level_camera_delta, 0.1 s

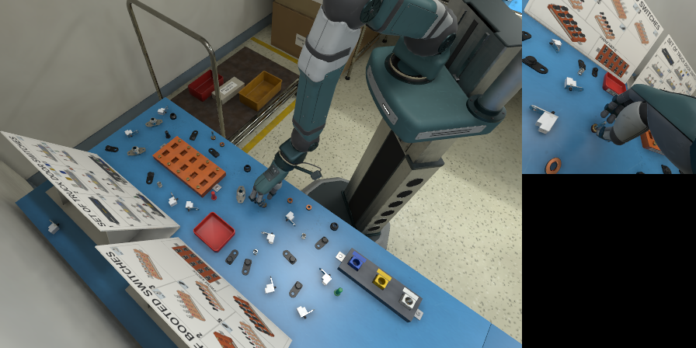R 29 826 430, -6 100 -3, -85 -7 -52, 17, tips 15 31 124, 24 63 125, 6 63 125. Base. Camera 870, 2 85 53, 100 -2 0

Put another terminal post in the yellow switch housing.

R500503500500500500499t500500500i500500500m500501500 B500500500
